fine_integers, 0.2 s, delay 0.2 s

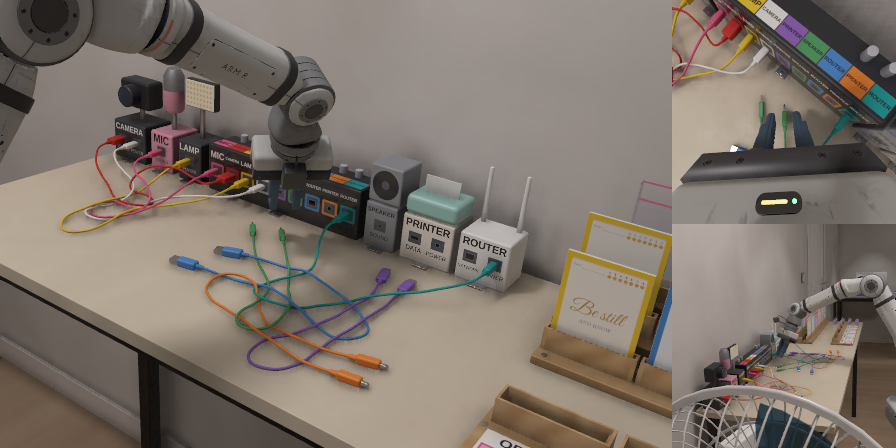R 635 -229 67, 42 21 -88, 45 -89 1, 24. Camera -368 -555 508, 89 21 -41, 27 -96 8
63545,-22886,6658,-28663,-6901,-7230,2379

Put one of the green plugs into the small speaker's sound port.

63572,-22865,4035,-28991,-6496,-6828,2079
